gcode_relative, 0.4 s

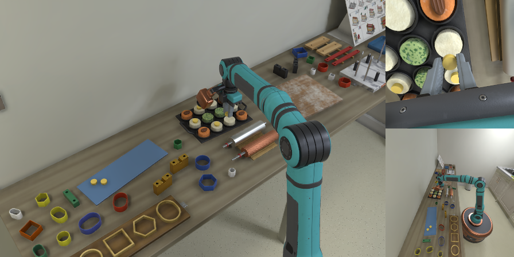R 580 -500 73, 0 0 -100, -88 47 0, 22. Camera 79 742 1181, 35 -65 -67, -88 -48 0

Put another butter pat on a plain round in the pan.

G91 G1 X-1.9 Y-2.4 Z-5.7 A0.0 B0.0 C0.0 S21.1
